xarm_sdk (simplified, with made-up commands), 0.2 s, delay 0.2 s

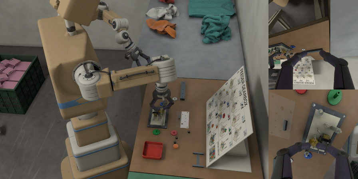R 377 -147 32, 0 0 -100, -98 22 0, 13, tips 0 -15 130, 0 15 131. L 409 113 108, 46 -46 -76, 71 71 0, 35, tips 0 26 146, 0 -25 147. Base. Camera -66 -1200 1196, 21 72 -66, 94 -33 -7
right.set_servo_cartesian([376.6, -146.9, 31.6, 180.0, 0.0, -102.8])
right.set_gripper_position(87)
right.move_thumb(0.0, -14.8, 130.1)
right.move_index(0.0, 14.7, 130.7)
left.set_servo_cartesian([408.8, 112.8, 107.9, 179.8, 40.3, 134.9])
left.set_gripper_position(233)
left.move_thumb(0.0, 25.9, 146.0)
left.move_index(0.0, -25.3, 146.9)
base.move(0.0, 0.0, 0.0)

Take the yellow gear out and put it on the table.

right.set_servo_cartesian([376.1, -146.4, 24.5, 180.1, 0.0, -102.8])
right.set_gripper_position(69)
right.move_thumb(0.0, -12.3, 130.1)
right.move_index(0.0, 12.3, 130.7)
left.set_servo_cartesian([408.7, 112.7, 108.0, 179.8, 40.3, 134.9])
left.set_gripper_position(232)
left.move_thumb(0.0, 26.0, 145.9)
left.move_index(0.0, -25.4, 146.8)
base.move(0.2, 0.0, 0.0)
